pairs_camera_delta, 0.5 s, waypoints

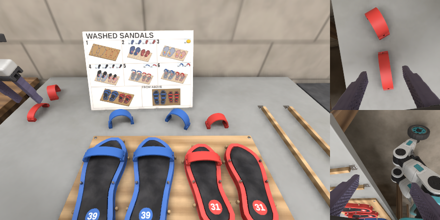R 566 314 151, -57 44 69, -37 61 -70, 103. L -511 -41 591, 2 55 83, 100 3 -4, 70. Base. Camera 438, 0 -75 -66

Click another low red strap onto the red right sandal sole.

L: position x=+1 y=+31 z=+34 rotation rx=+0.1 ry=-0.3 rz=-0.3 grip=-23 | base forward=+0 left=+0 turn_left=+0.0
